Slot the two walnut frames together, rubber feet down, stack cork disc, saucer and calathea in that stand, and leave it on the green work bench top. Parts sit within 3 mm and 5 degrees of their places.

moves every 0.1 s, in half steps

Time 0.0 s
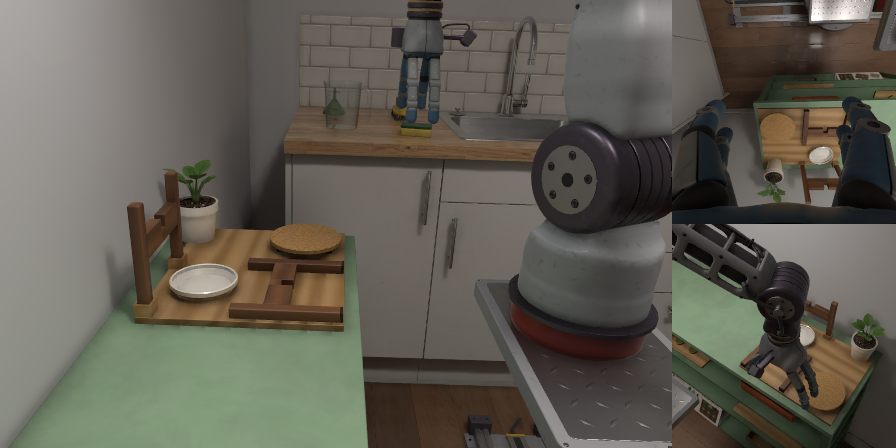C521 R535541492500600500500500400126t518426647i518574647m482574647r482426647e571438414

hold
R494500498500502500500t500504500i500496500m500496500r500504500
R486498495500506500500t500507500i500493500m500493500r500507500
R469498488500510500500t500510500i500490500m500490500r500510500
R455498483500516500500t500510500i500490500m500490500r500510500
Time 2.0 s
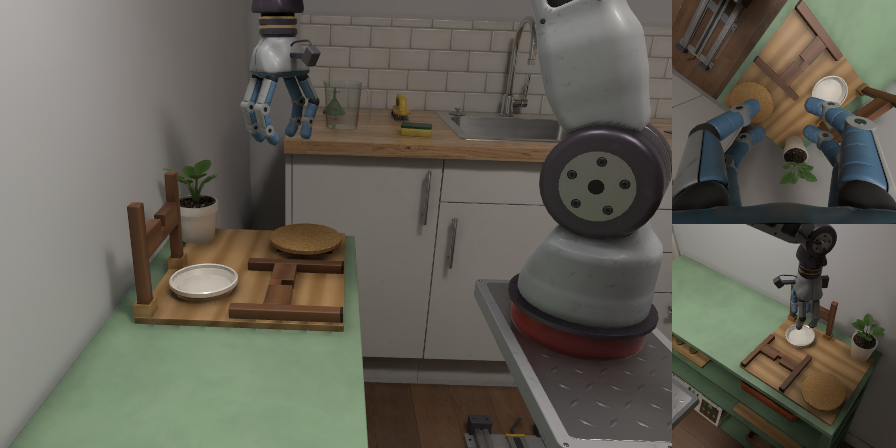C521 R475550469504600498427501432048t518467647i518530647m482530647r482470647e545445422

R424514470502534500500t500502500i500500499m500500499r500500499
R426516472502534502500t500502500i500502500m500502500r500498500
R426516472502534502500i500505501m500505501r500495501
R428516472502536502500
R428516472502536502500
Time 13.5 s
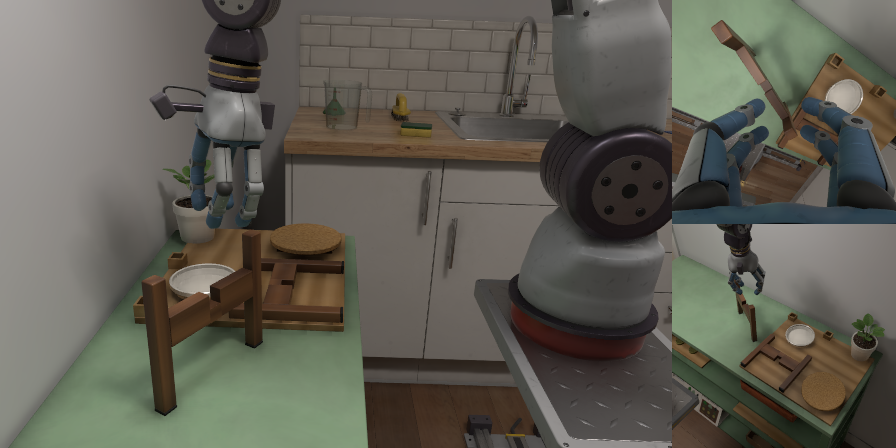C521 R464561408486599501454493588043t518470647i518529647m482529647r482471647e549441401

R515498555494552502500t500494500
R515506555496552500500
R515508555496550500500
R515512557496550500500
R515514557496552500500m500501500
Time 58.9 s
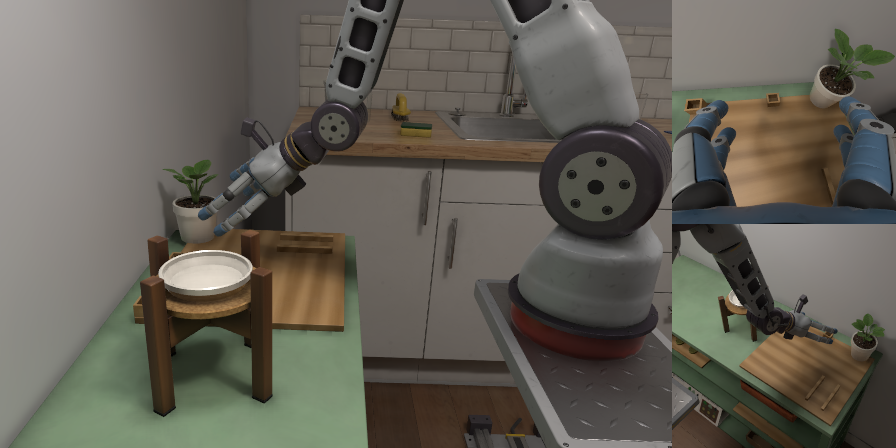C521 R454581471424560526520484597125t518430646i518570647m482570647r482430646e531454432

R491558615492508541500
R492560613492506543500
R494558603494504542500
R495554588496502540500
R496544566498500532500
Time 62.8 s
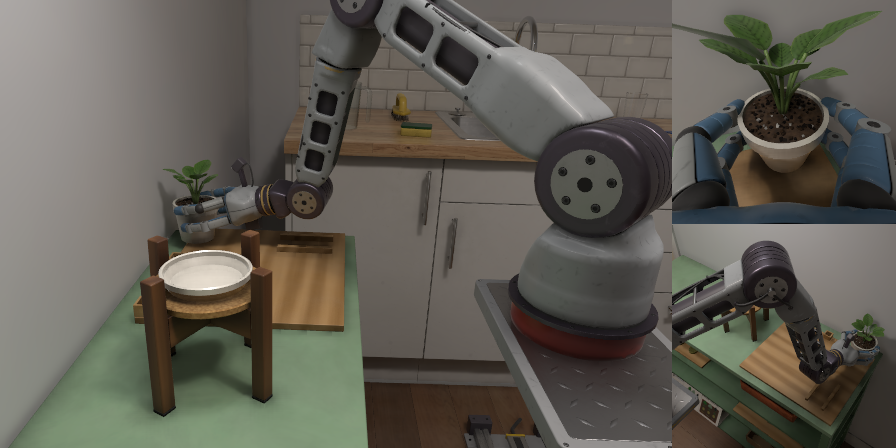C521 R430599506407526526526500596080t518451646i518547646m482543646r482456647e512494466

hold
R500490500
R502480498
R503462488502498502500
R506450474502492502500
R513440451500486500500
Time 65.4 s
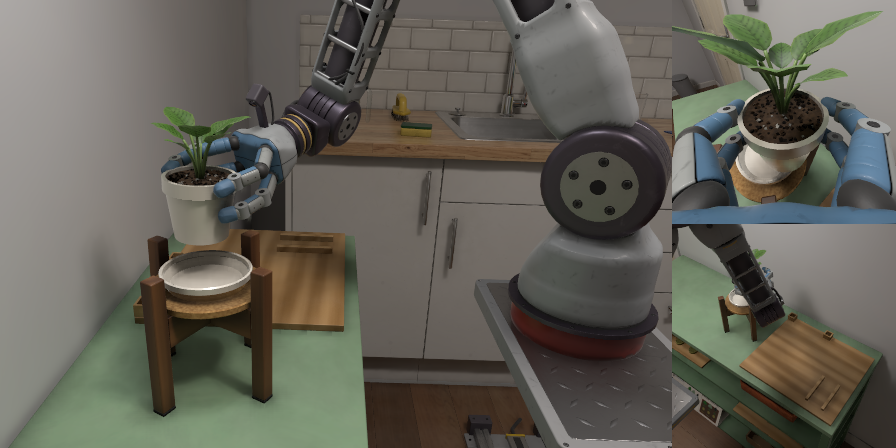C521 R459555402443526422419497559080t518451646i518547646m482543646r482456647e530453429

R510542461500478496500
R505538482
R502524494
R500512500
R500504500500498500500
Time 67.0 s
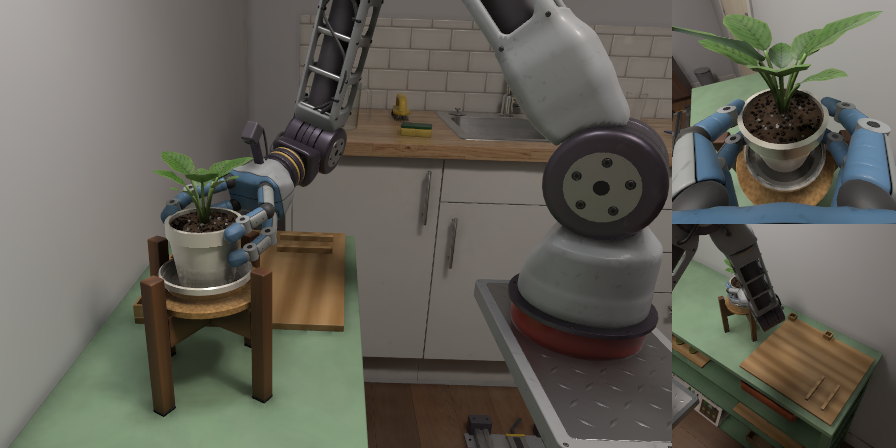C521 R461566396452527417413500550080t518451646i518547646m482543646r482456647e521460432

R500504500
R500504500
R500506500
R500498500
hold
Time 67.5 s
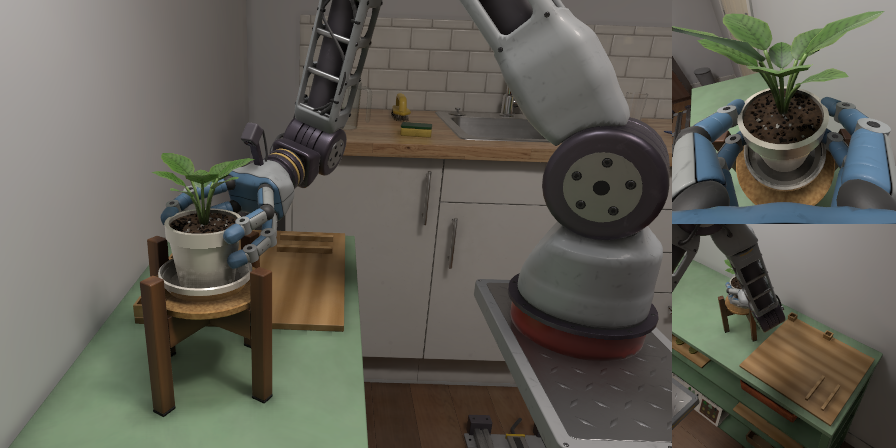C521 R461566396452527417413500550080t519451646i518547646m482543646r482456647e520460432

hold
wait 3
R500498500
R500494500
hold
R502498502
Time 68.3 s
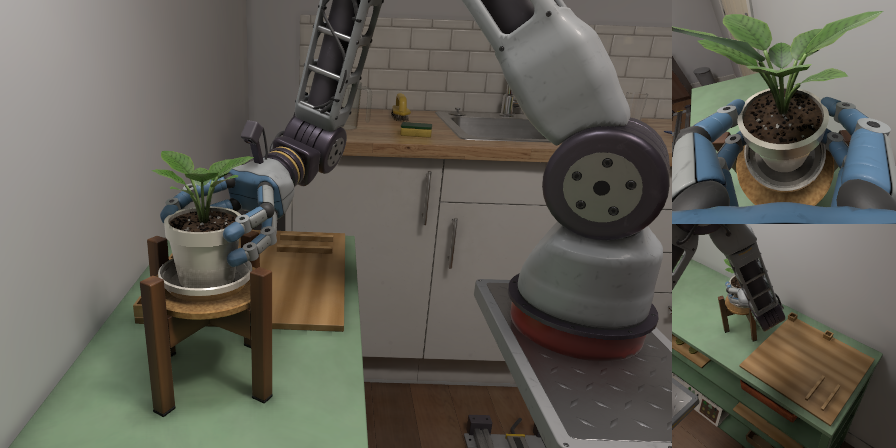C521 R461565396452527417413500550080t518451646i518547646m482543646r482456647e521460432

R502502502
R500504502
R500506500
R500506500
R500498500
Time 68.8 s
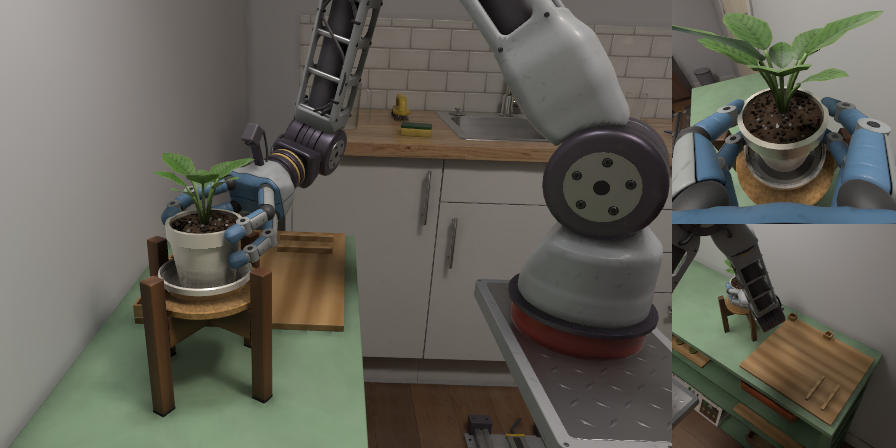C521 R461566396452527417413500550080t519451646i518547646m482543646r482456647e520460432

R500498500
hold
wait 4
R500498500
R500494500
R500496500502502500500
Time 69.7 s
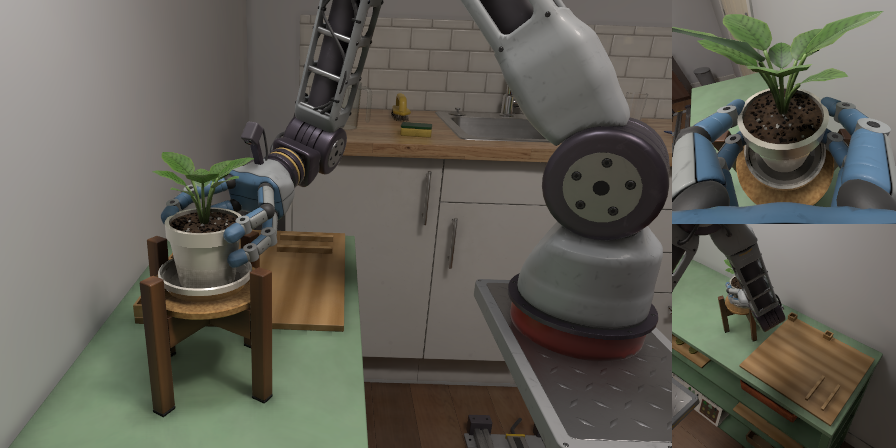C521 R461566396452527417413500550080t518451646i518547646m482543646r482456647e521460432

R500498500
R500502500
R500504500502500500500
R500506500
R500508500
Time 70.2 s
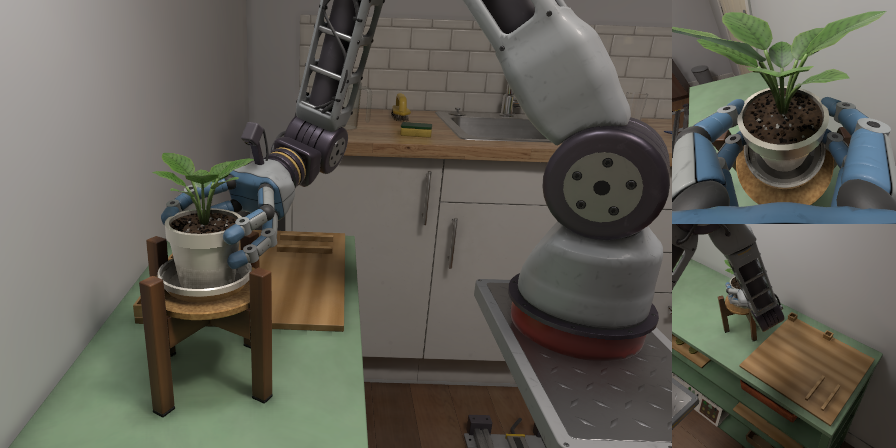C521 R461566396451528417414499551080t519451646i518547646m482543646r482456647e521460432

R500498500500500500500
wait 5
R500500500t500516499i501473497m501474495r501527496
Rt500504500i500493500m500494500r500506500
Rt500499500i500501500m500501500r500499500
hold
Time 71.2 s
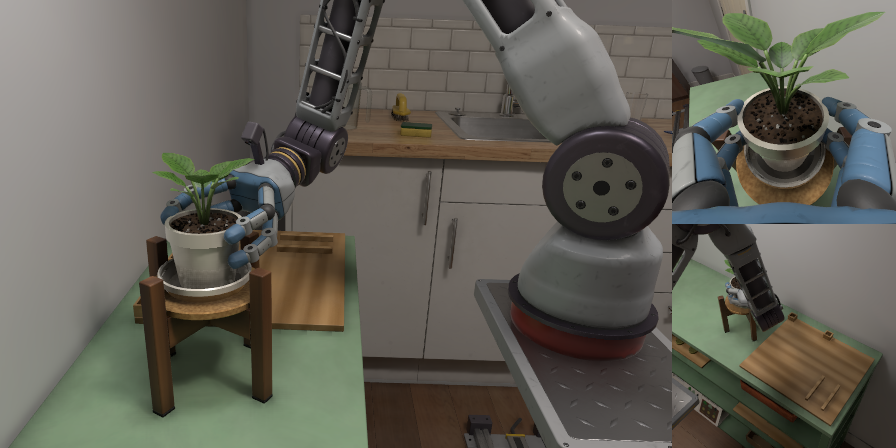C521 R461566396451528417414500551083t519450646i518549646m482544647r482455647e521460432

Rt500499500
Ri500500501m500501500r500499500
Rt500497500i500503500m500503500r500497500
Rt500493500i500507500m500510500r500490500
Rt500490500i500509500m500513500r500488500
Ri500508500m500512500r500489500
Rt500497500
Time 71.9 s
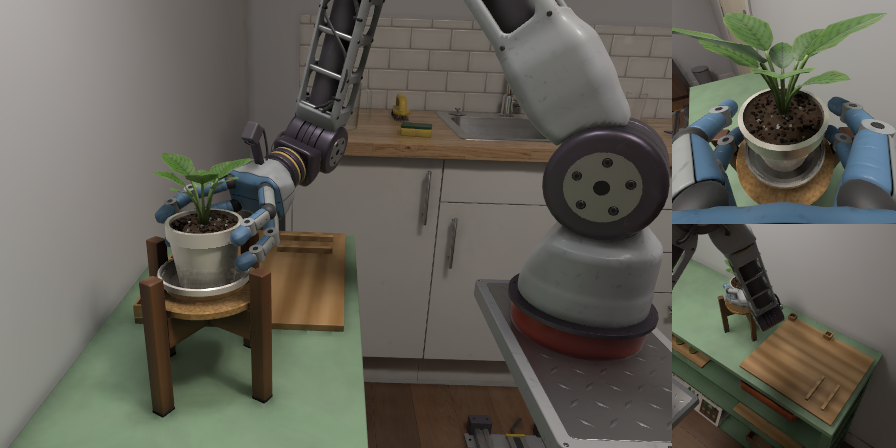C521 R461566396451528417414499551100t519441646i518557647m482555647r482444647e521460432

hold
Rt500501500m500501500
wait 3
R502500506
R507498514
R515494525
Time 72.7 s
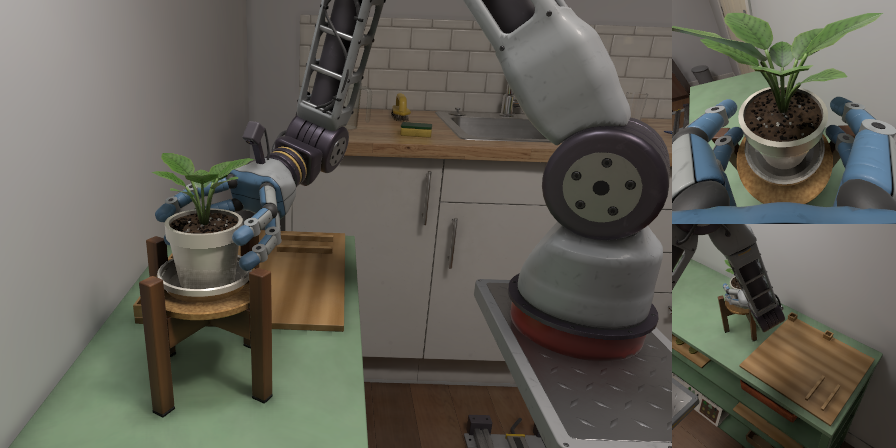C521 R462566397451528417414499551104t519440646i518560647m482560647r482440647e522460432

R522490535
R526486543502500498500
R529482546506500496500
R531470550514500493500
R531458554519500489500
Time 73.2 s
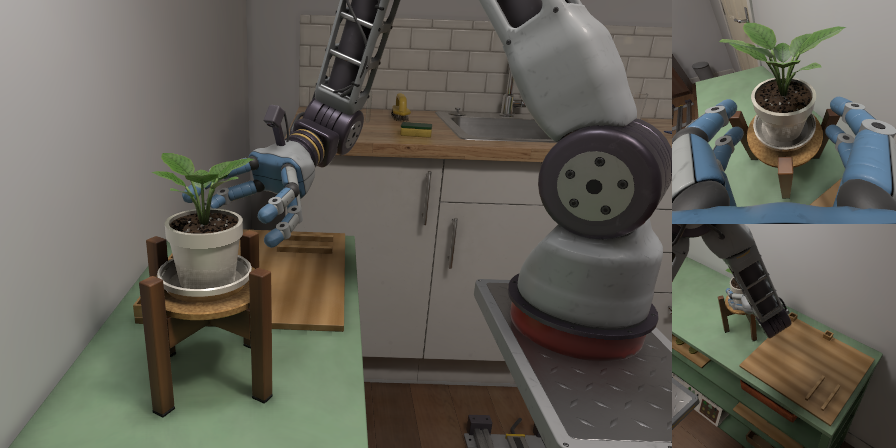C521 R468562408452533419414499551104t519440646i518560647m482560647r482440647e531455435

R533442556529500482500
R533436558535500478500
R533434554537502478500
R527442549533502480500
R520454535525500485500
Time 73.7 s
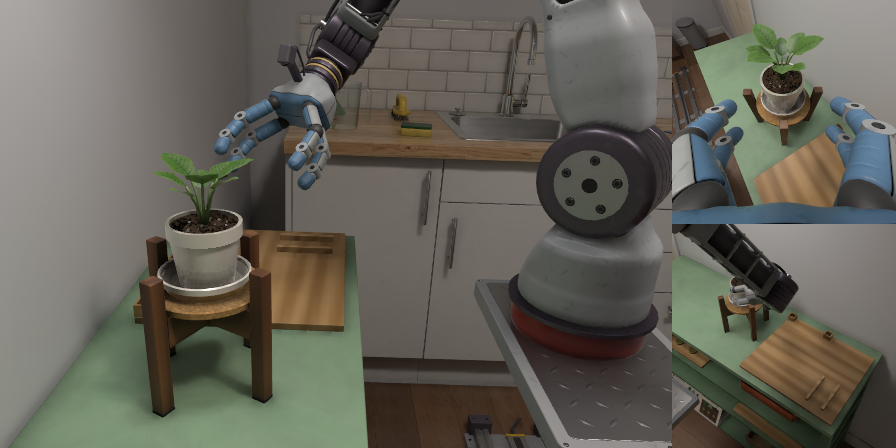C521 R477548422459561432414499551104t519440646i518560647m482560647r482440647e553442421

R513470523515500489500
R507486512508500494500
hold
hold
hold
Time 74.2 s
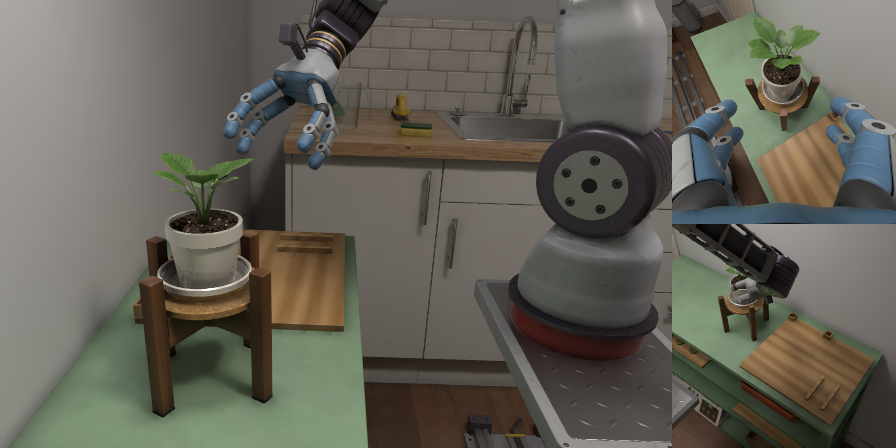C521 R479544425463568437414500551104t519440646i518560647m482560647r482440647e557441417

hold
hold
hold
hold
hold
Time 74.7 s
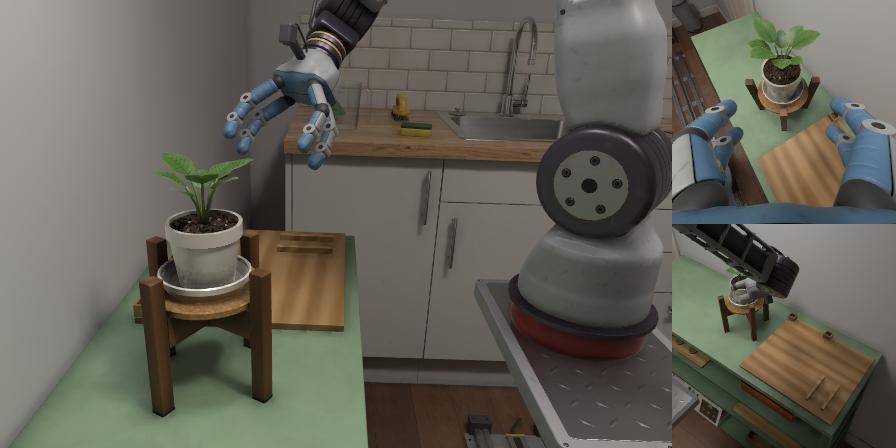C521 R479544425463568437414500551104t519440646i518560647m482560647r482440647e557441417

hold
hold
hold
hold
hold
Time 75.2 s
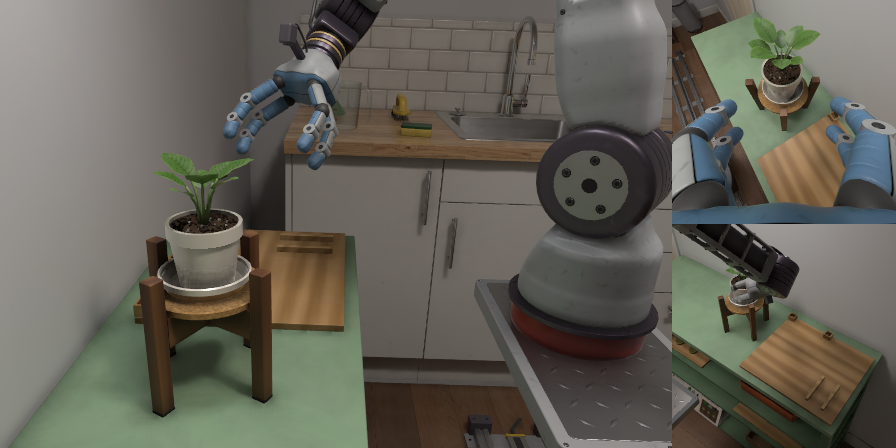C521 R479544425463568437414500551104t519440646i518560647m482560647r482440647e557441417

done
